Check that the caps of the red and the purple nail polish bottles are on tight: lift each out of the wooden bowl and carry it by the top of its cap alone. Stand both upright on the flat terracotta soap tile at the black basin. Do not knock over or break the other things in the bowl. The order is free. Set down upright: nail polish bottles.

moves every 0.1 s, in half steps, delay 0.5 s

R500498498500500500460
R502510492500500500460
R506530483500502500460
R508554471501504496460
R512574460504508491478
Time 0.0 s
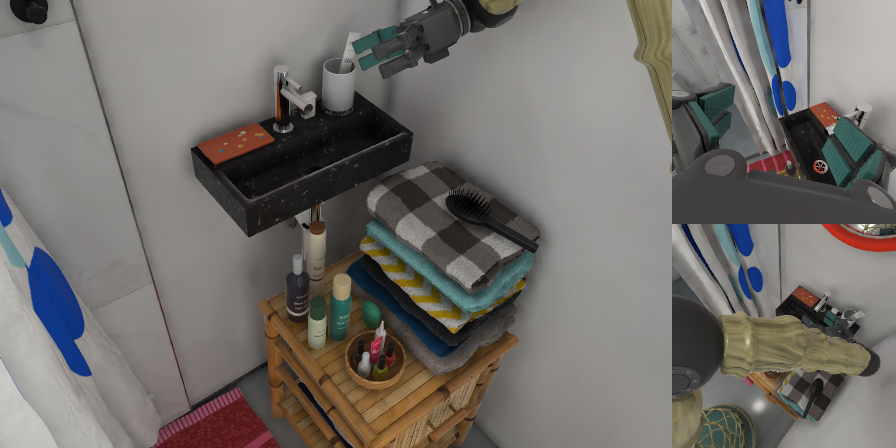C545 R517614461412532465479540589112e561518389

R514586452505514485500
R515592448504518480500
R515594448505518477500
R517594448505518475500
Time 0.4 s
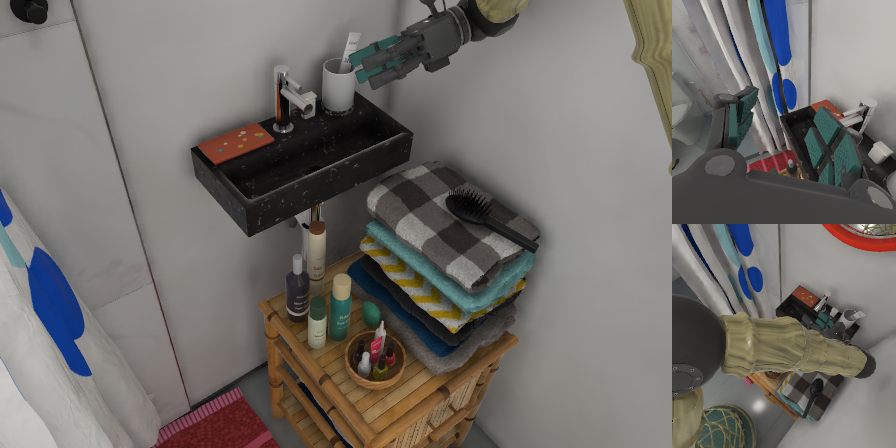C545 R518621457412533467481540590056e559519389

R516594450507518475500
R517596448505518475500
R517596448506518473500
R516594450506518473500
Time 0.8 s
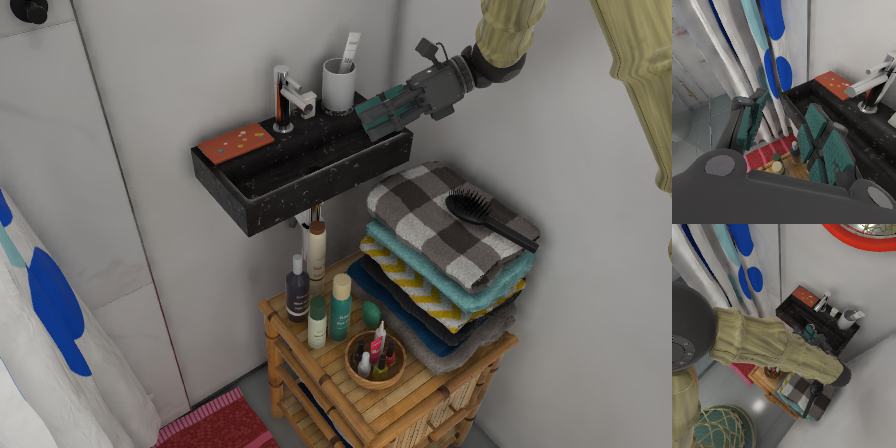C545 R521641447414546479497538592050e549523384

R516594450506518471500
R516594450507516469500
R516594450507516469500
R518594451508516469500
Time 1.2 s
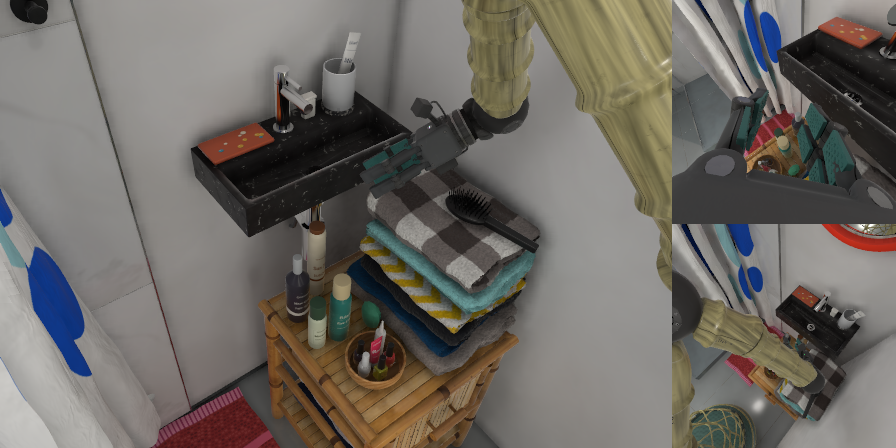C545 R525662436422562493517533593050e535530376

R518594451509516467500
R519594449507518467500
R519592449506516471500
R519592449507514475500e446588427
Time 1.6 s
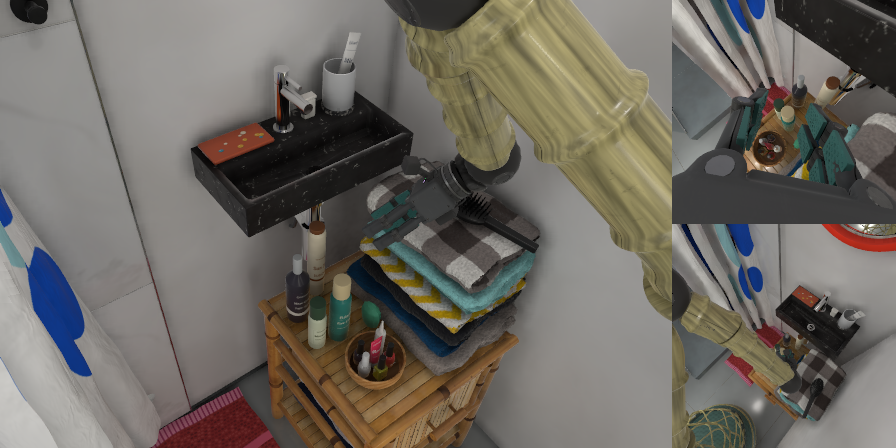C545 R529683426437577505535522591050e519543365

R516590450506510483500
R516582452502504490500
R514564460
R510546471
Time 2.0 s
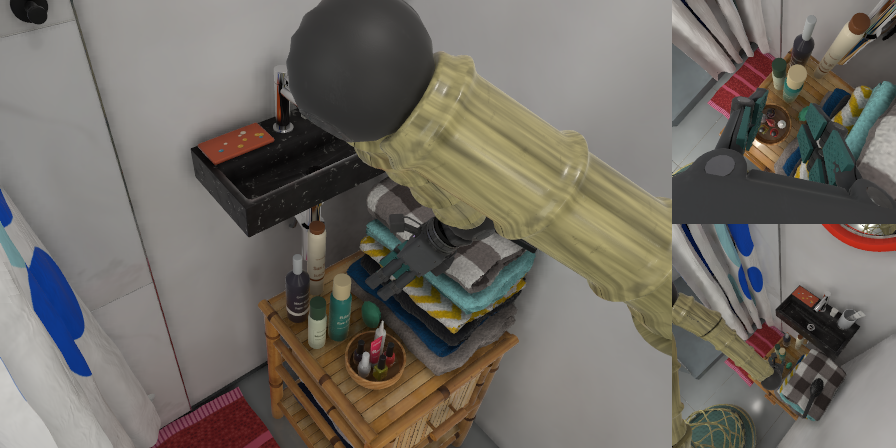C545 R533704415458589517550507587050e504561348

R505524485
R502508492
hold
hold
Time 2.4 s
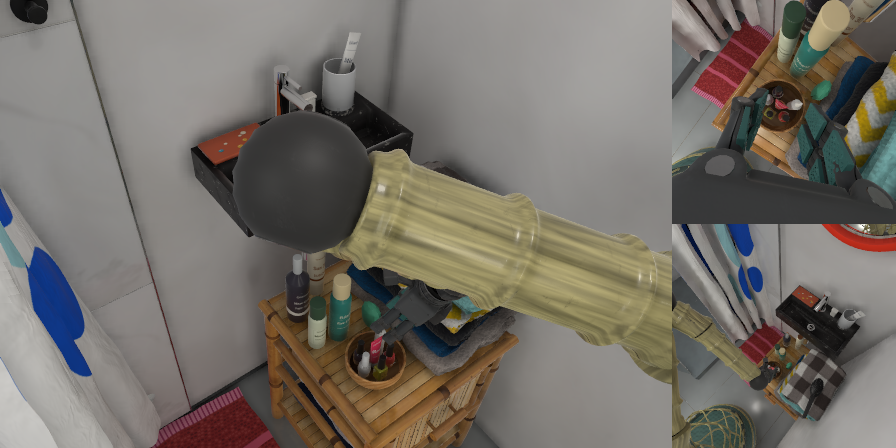C545 R537722405467592521554500584050e496580338

hold
hold
R515512505500500500473
R531526510
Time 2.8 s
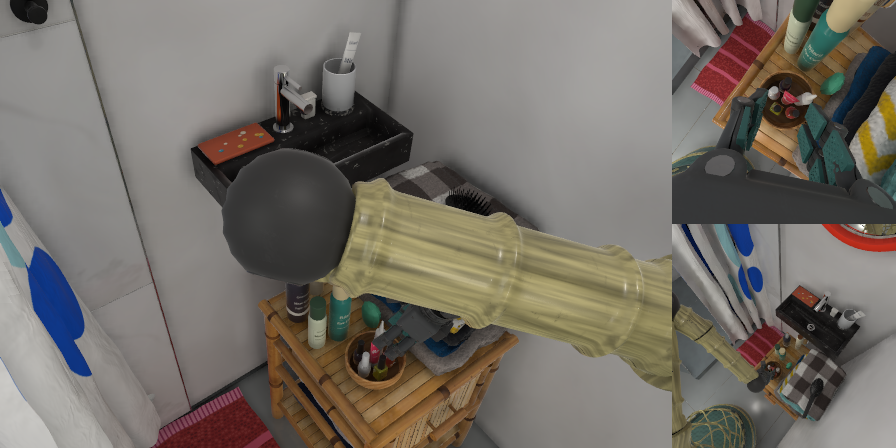C545 R538725403467592521554500584050e494584337

R538542516e489560545
R534552515e490568547
R518556514
R498552512
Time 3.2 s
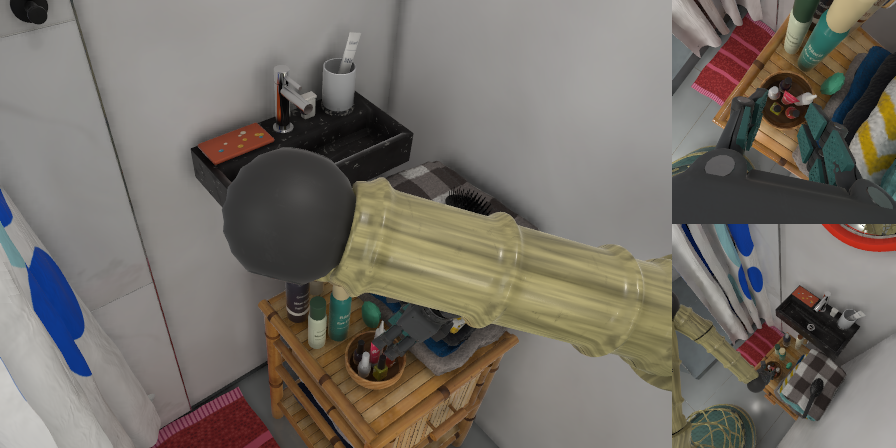C545 R539726403466592521554500584050e494585339

R491540506
R491526504
R493518503
R495518503
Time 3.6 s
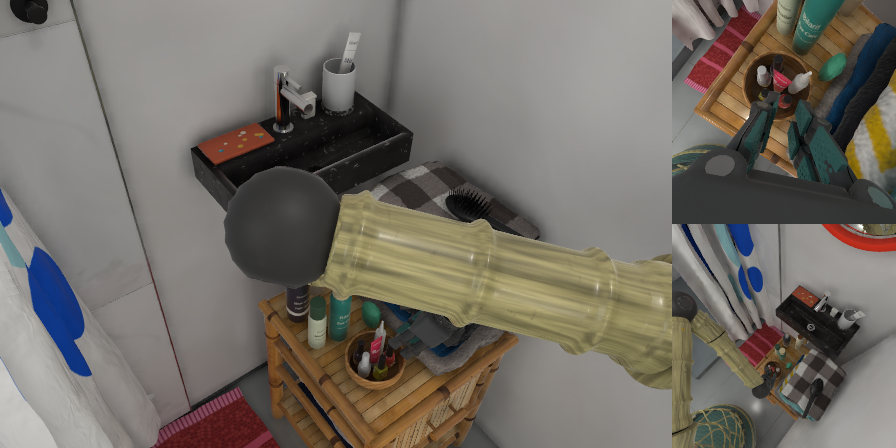C545 R545736407466592521553501584023e492599347

hold
hold
R500498500
hold
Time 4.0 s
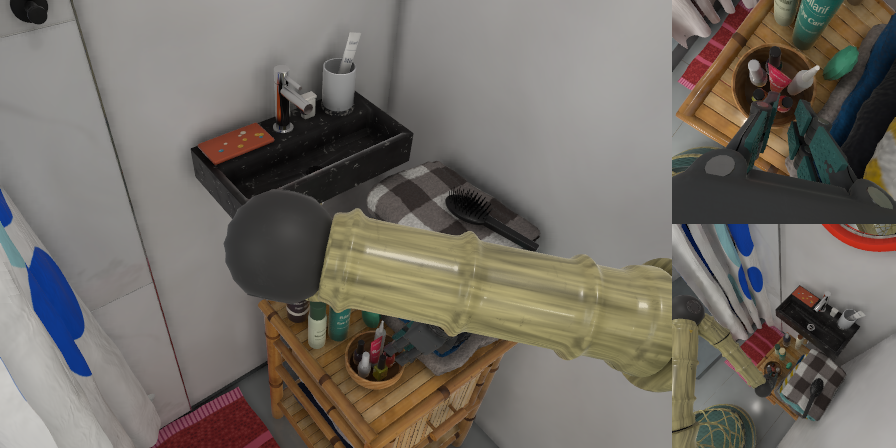C545 R543743408466592521554501584023e491606348

R500500500500500498477
hold
hold
hold
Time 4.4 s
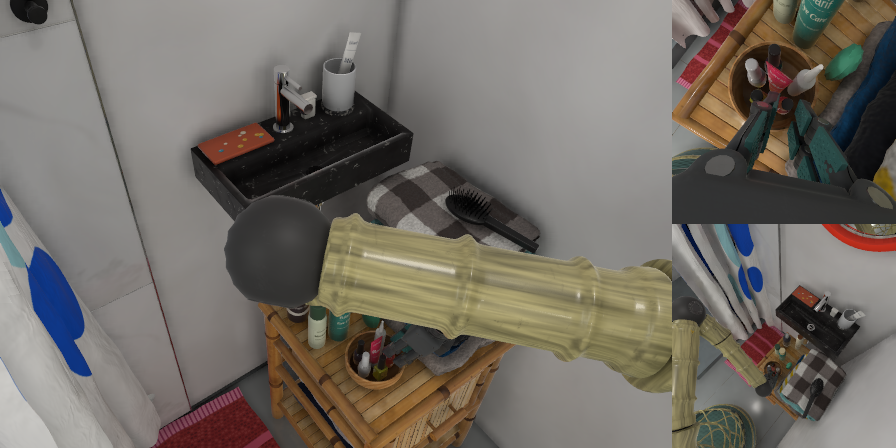C545 R543745408466592521554500584023e491607348

R500498500
R500488500
R500476500
R500460498e506460499
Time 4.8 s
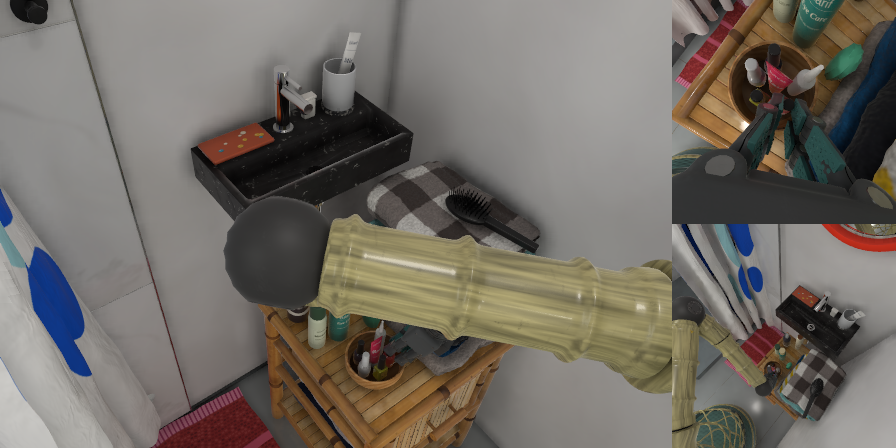C545 R543745408467592521554500584013e491607348

R500448498e509446498
R500440500e511436496
R500440500
R500446500
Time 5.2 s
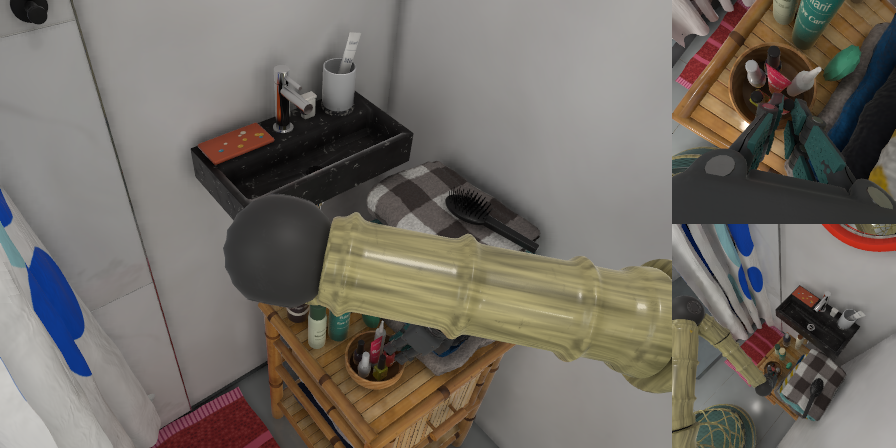C545 R543741408467592521554500584013e491604347

R500460498
R500478500
hold
hold
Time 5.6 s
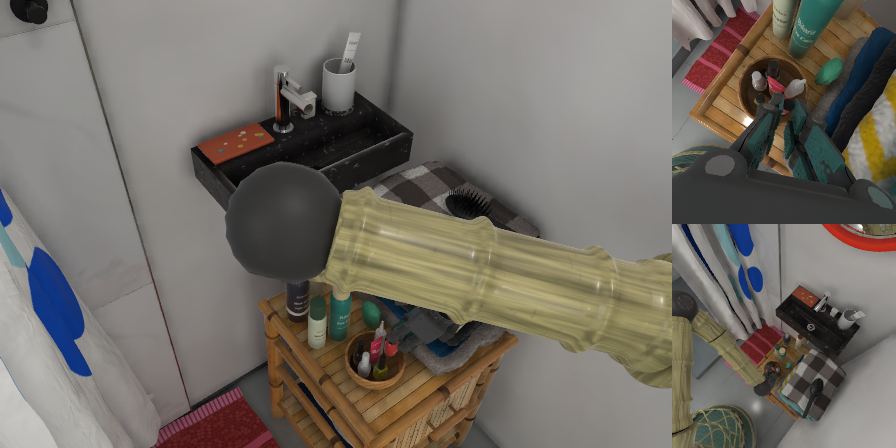C545 R543730408467592521554500584013e493591346

hold
R498478500
R495452503
R488426510e527414487
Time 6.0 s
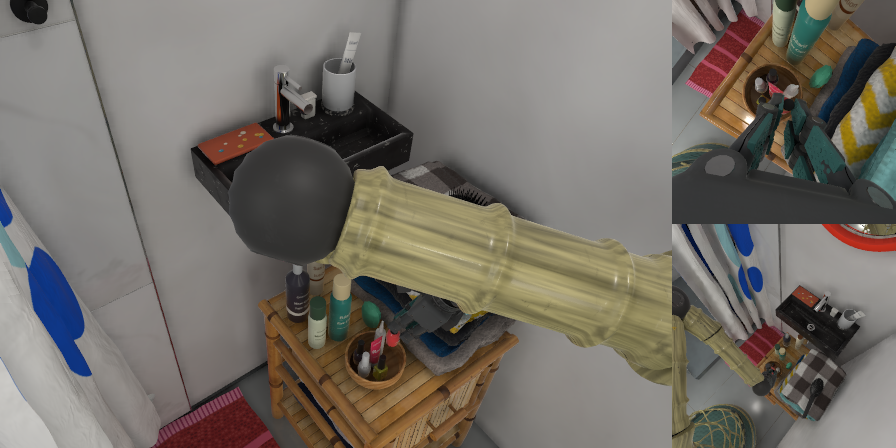C545 R543725408467592521554500584013e494586345

R477412520e540394486
R465408530500502500500e549384482
R456410536
R451408541500504500500
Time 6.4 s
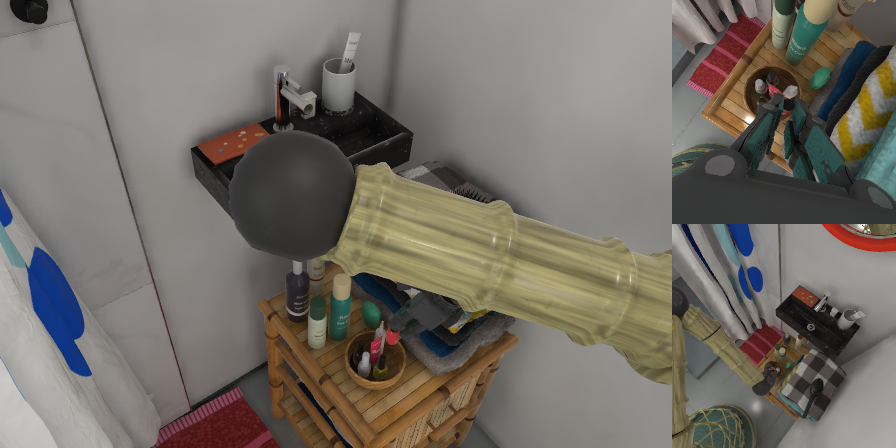C545 R542718409467592521553500585013e496580343

R451410541500504500500
R453410541502504500500
R453410541502504500500
R451408541500506502500
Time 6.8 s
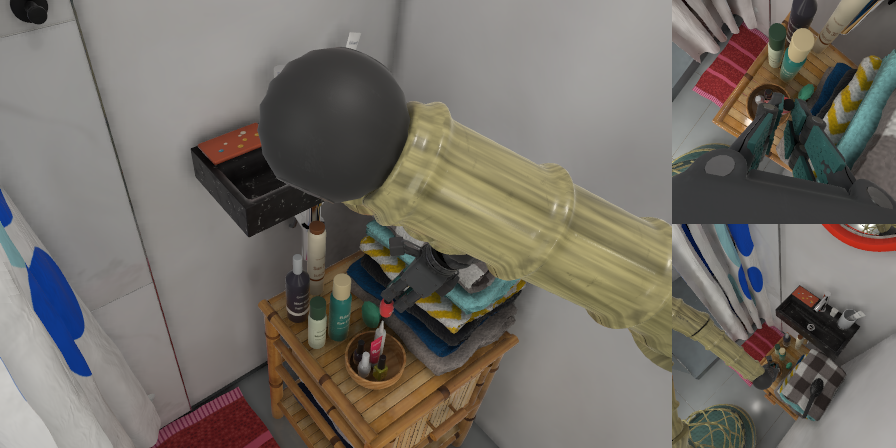C545 R535701414467592521554500584013e506556340

R451410541
R451410541500504500500
R449412540502504500500
R446414542502504500500
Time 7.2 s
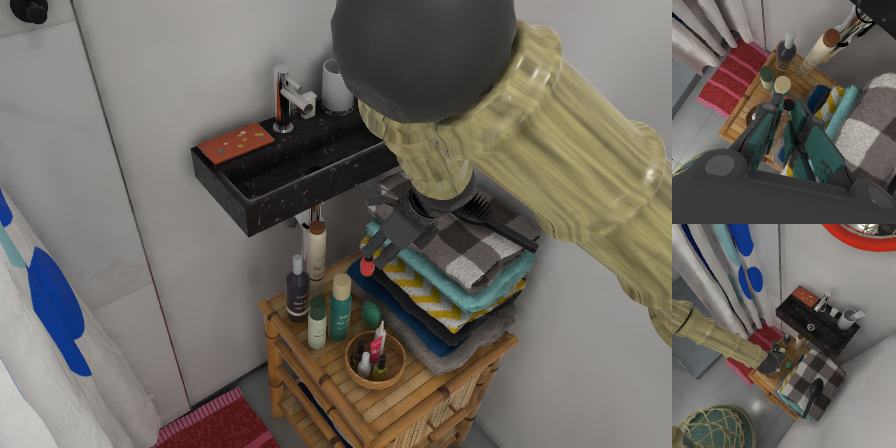C545 R524681423468592522557500582013e519536336

R446418544500504500500
R443420549500504500500
R440422551502504500500
R436430552502504502500
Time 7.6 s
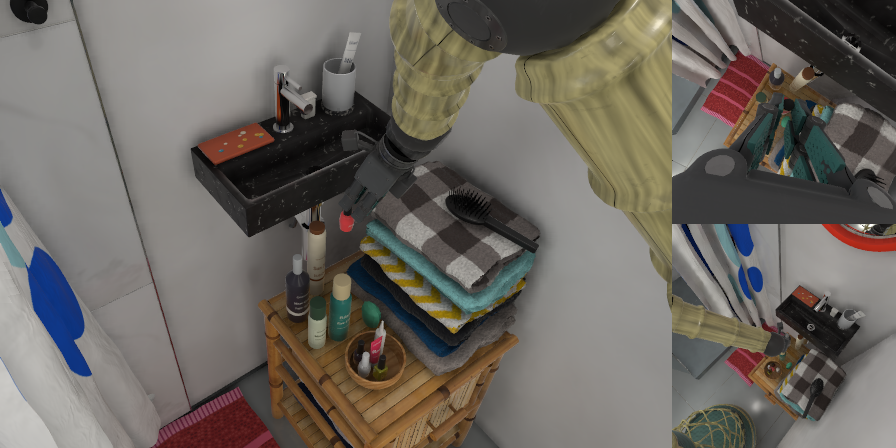C545 R512659433469592523560500580013e530525332

R431438555502506502500
R426456562
R421476565500502500500
R419498567
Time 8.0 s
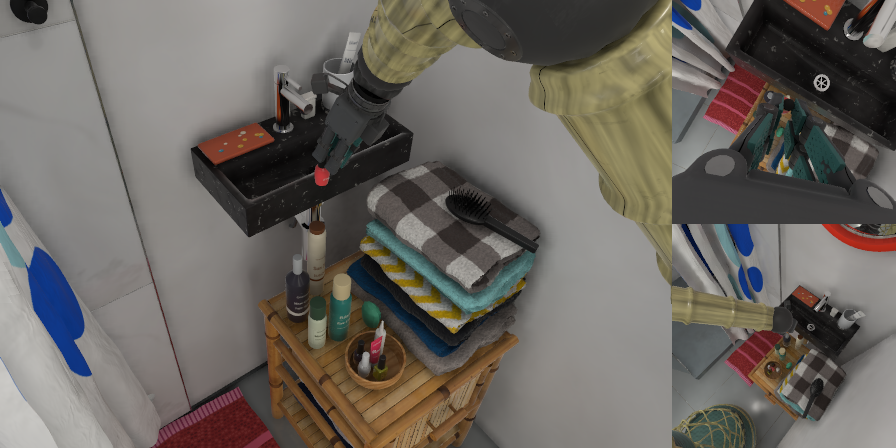C545 R501644443470592524562500579013e529525328

R421516565
R433532556
R449538540
R468536524
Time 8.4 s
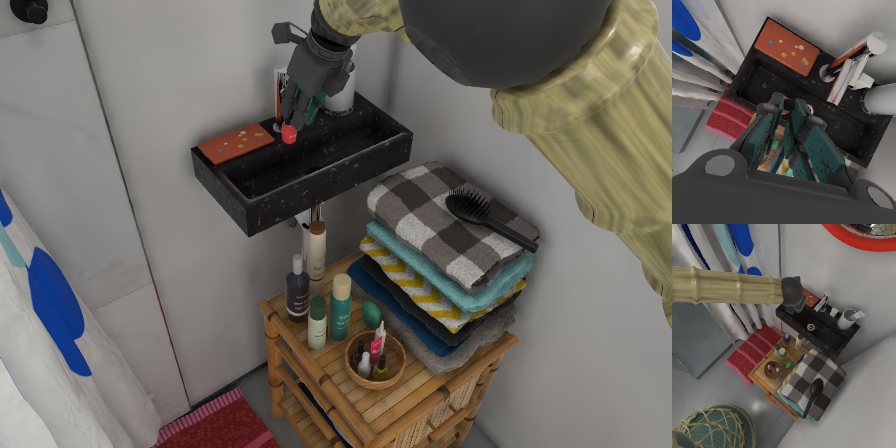C545 R482634458471592525564500577013e523532333

R483526511
R493512505
hold
R502500498
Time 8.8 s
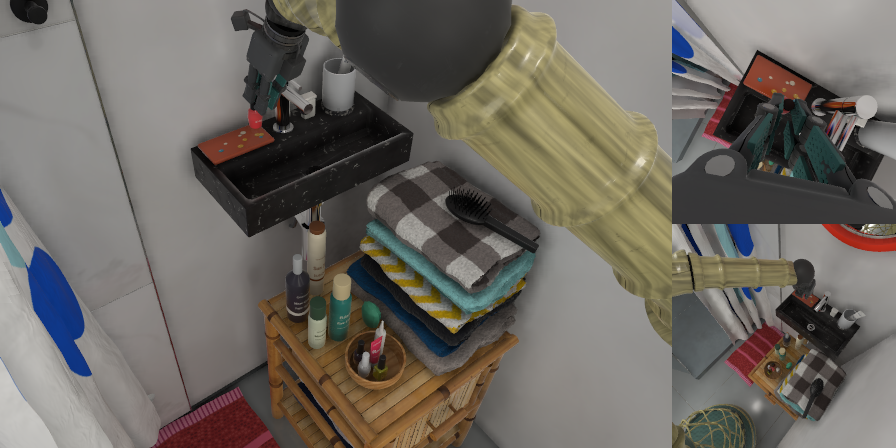C545 R469641469471592525564500577013e515542345

hold
hold
hold
R500498498
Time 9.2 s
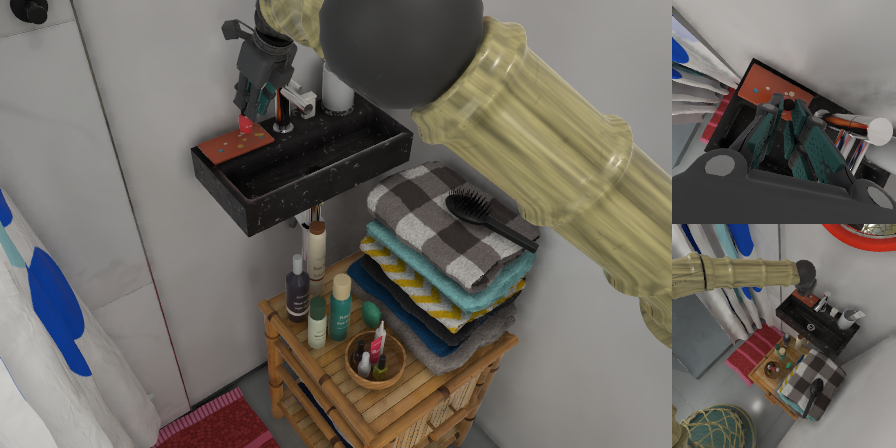C545 R467643470470592525564500577013e514545347

R500496498
hold
R500498498
hold
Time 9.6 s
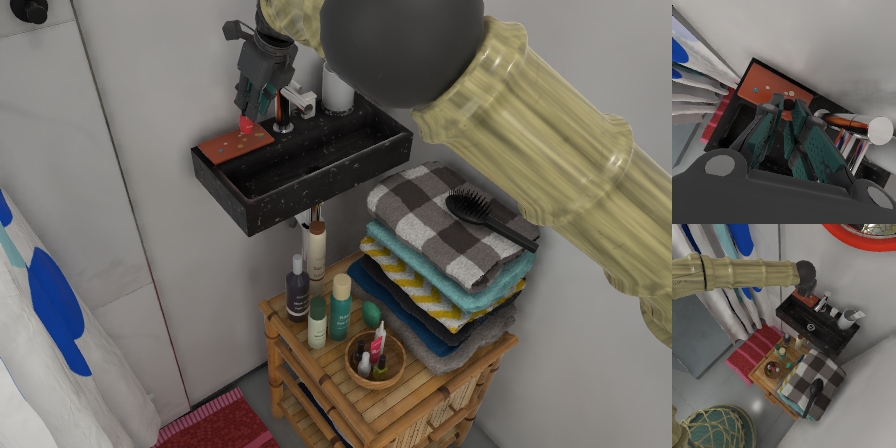C545 R467644470470592525564500577013e514545347

hold
R499506504
R498514508
R498522512
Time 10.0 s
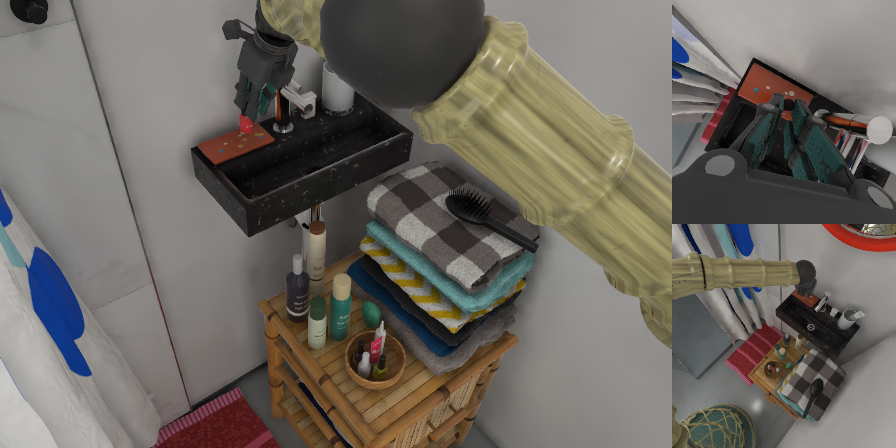C545 R467643470470592525564500577013e514545347

R498524512
R499520506
R502514502
R502508500
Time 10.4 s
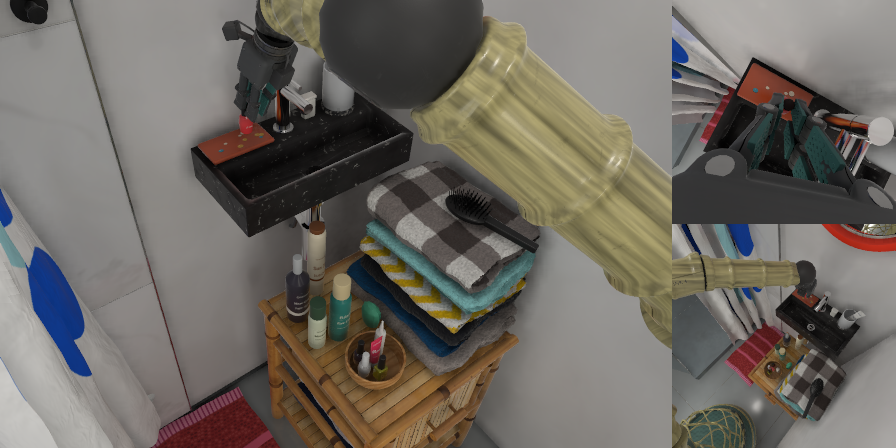C545 R467646471470592525564500577013e513546348

R500506500
R500504498
hold
hold
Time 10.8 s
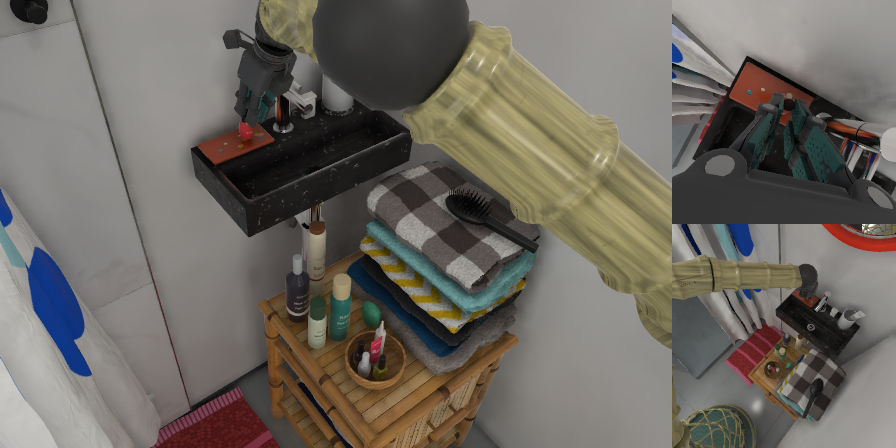C545 R467650472470592525564500577013e512548351

hold
R500500500500500500519
hold
hold
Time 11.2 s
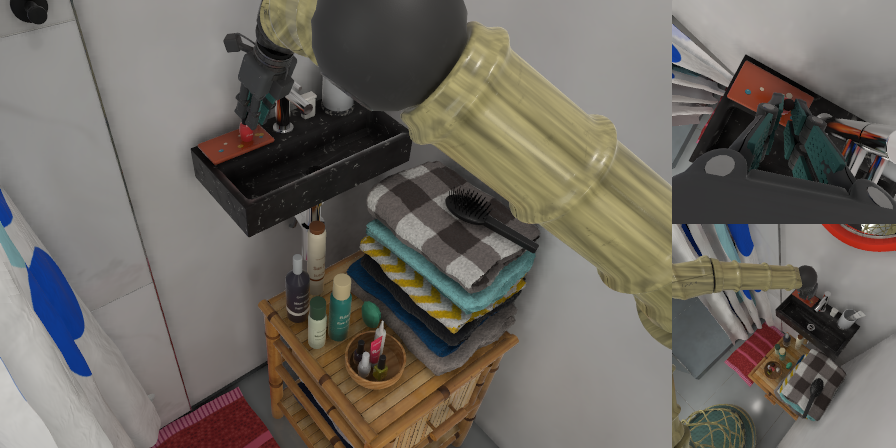C545 R467650472470592525564500577013e512548351

hold
R500496498
R503480496
R510462492
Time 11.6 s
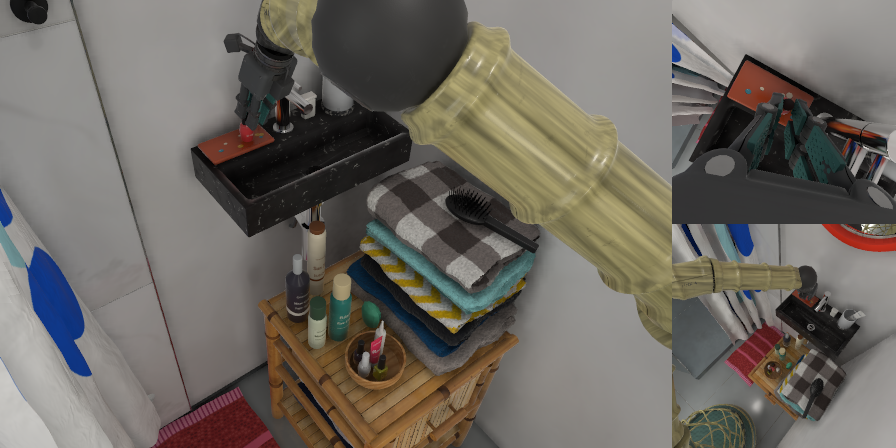C545 R467651472470592525564500577031e512548351

R524448474
R540448457
R556470438
R567502426
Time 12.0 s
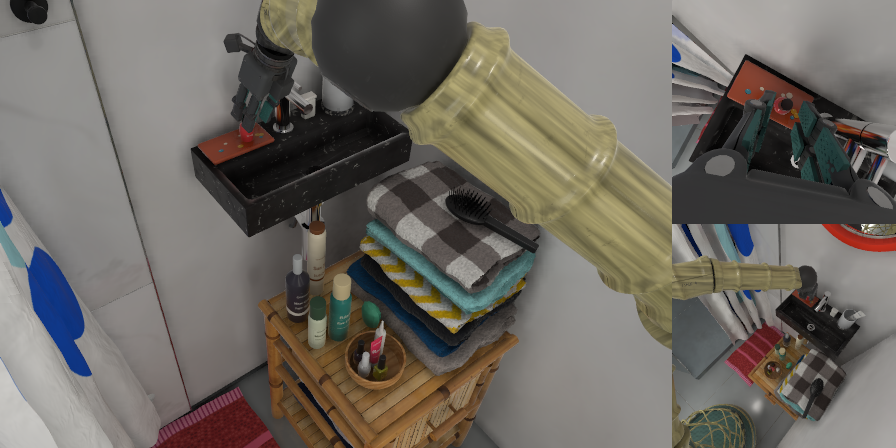C545 R467648472470592525564500577032e512547351

R567528422500498500500e531460451
R565544424500496500500
R561558431500496500500
R557568434498496500491
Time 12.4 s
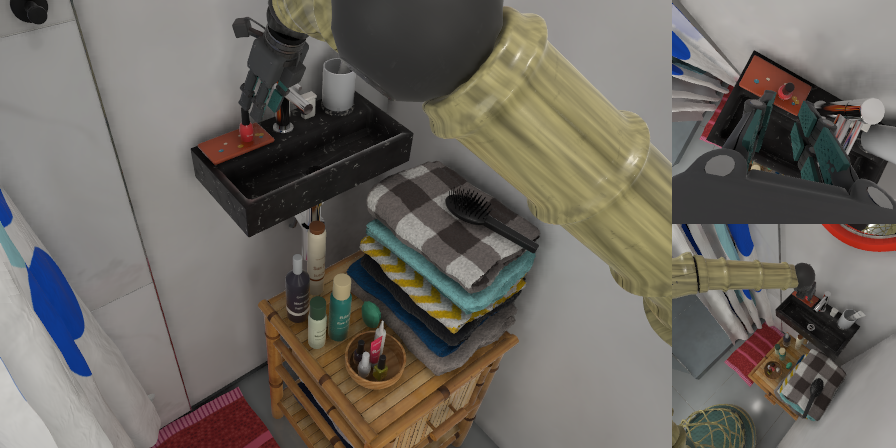C545 R477640462469592525564500577032e517539341

R553576440498496500500
R553578444500494500500
R550580447
R546582446500496500500
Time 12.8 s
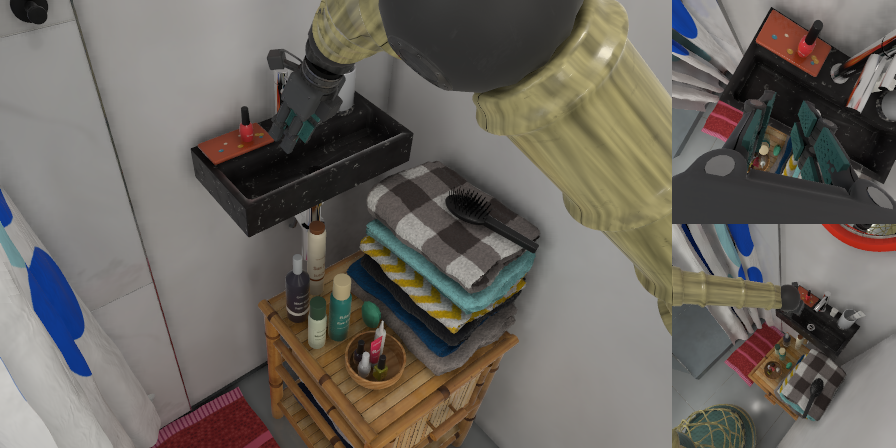C545 R491650446468591525562500578032e524531333

R544586448500494500500e470532508
R543586450e455550501
R545588452500496500500
R543588452500494500500
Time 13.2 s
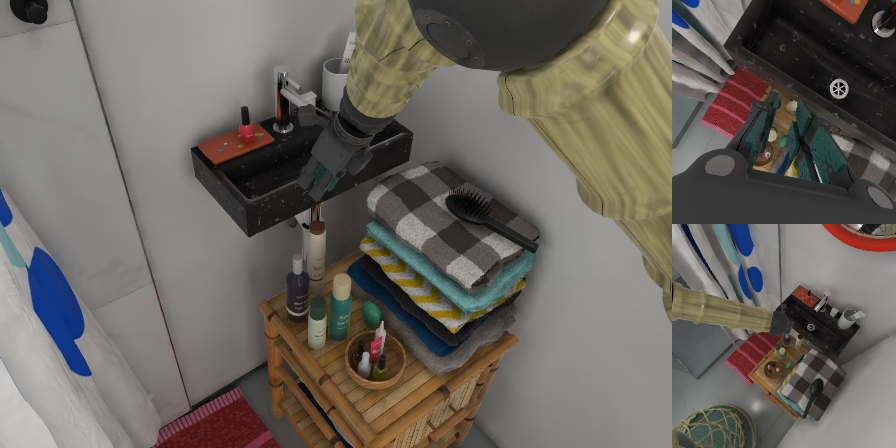C545 R501665436467591525560500580023e526529335

R541586451
R543586452500496500500
R543588452500496500500
R540590455500496500500
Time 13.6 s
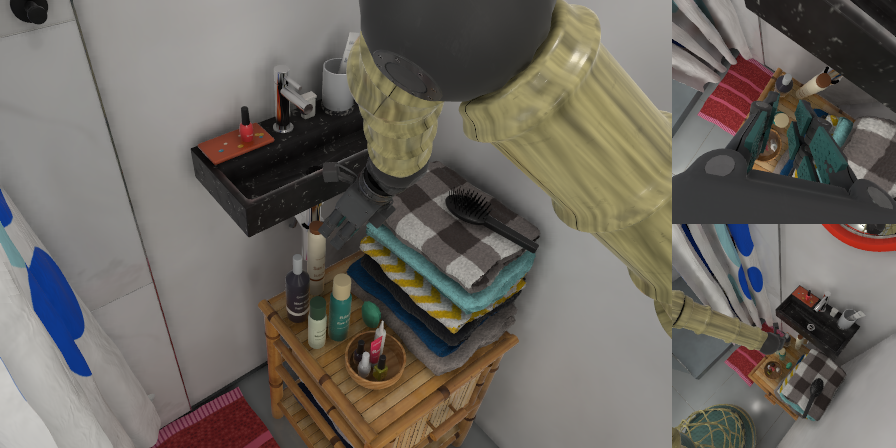C545 R511685425466591524557500582023e517539335

R530588465
R522584474
R513564486
R506544493e486546509
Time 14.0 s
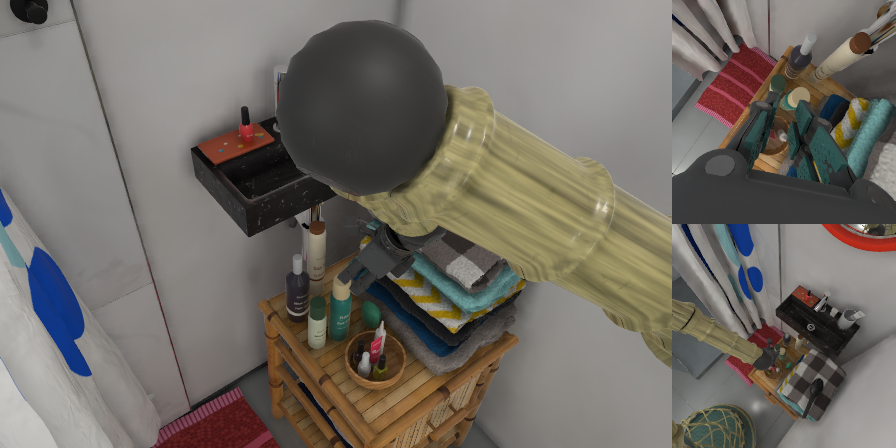C545 R521704414465591523554500584023e504559333

R500520498e496516511
R500506500e499506506
hold
hold
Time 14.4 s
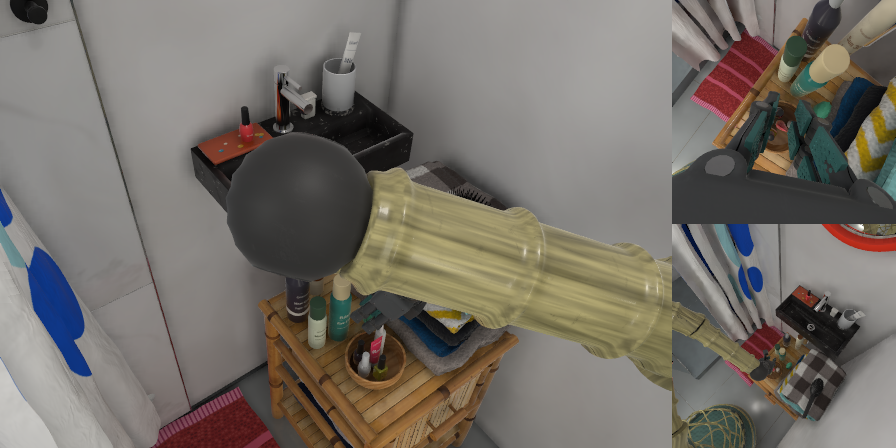C545 R526721409465591523554500584023e495579332

hold
hold
R497520505
R493542513
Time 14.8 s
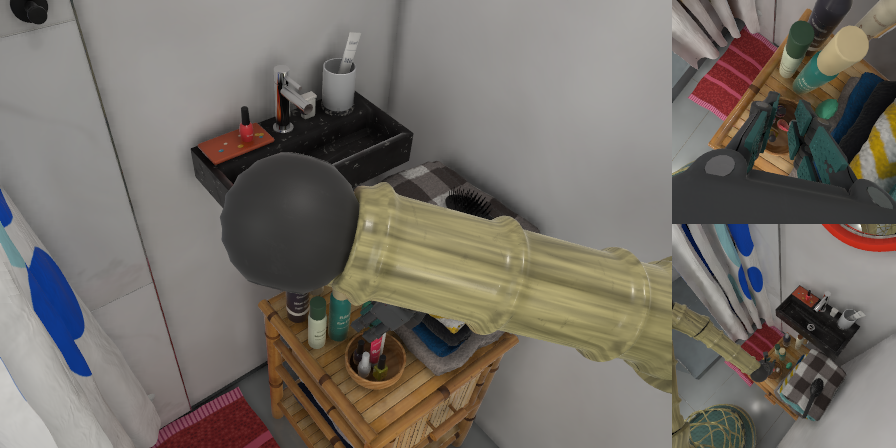C545 R526724409465591523554500584023e495582334

R489556514
R485558513
R486546507
R491530506
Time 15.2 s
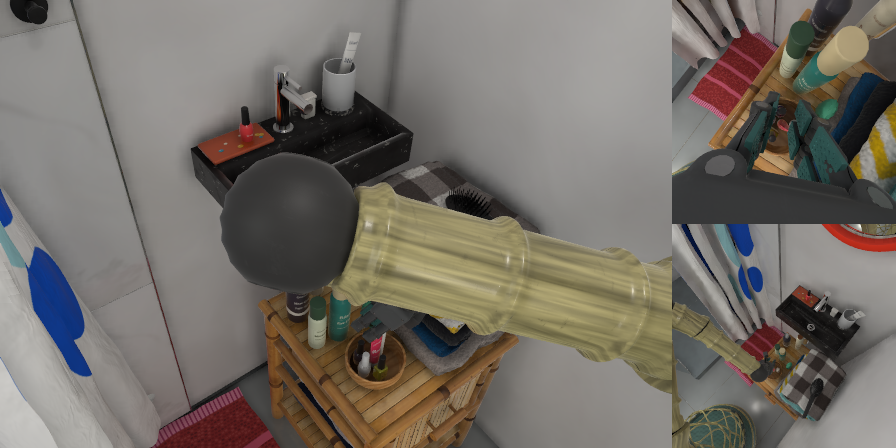C545 R525727409465591523554500584023e494584334

R493520505e498514510
R495518503
R498510502
hold
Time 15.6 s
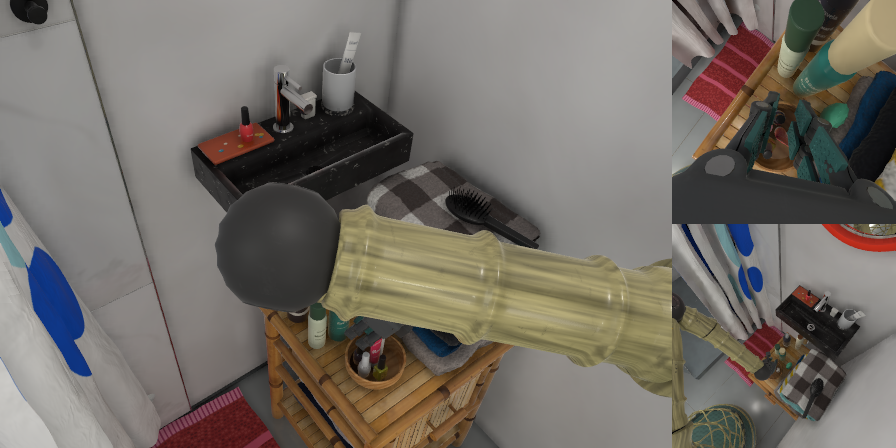C545 R523738412465591522554500584023e492595337

hold
R500500500
hold
hold
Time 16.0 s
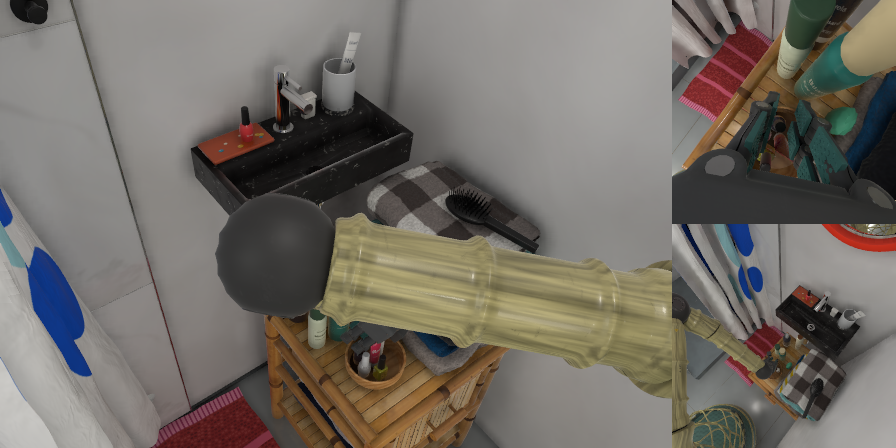C545 R522741413465591523554500584023e491598339

hold
R500500500
hold
hold
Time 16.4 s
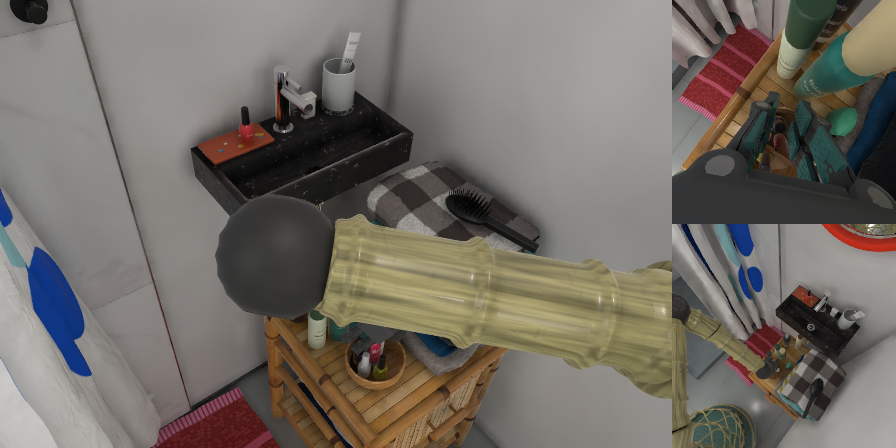C545 R522741413465591523554500584023e491598339

hold
R500500500500500500477
hold
hold
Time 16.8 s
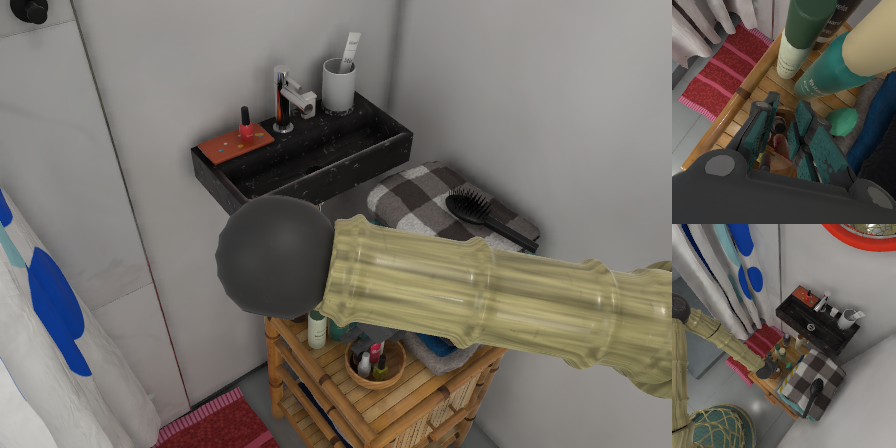C545 R522742413465591523554500584023e491598339

hold
R500492498
R500482498
R500468500
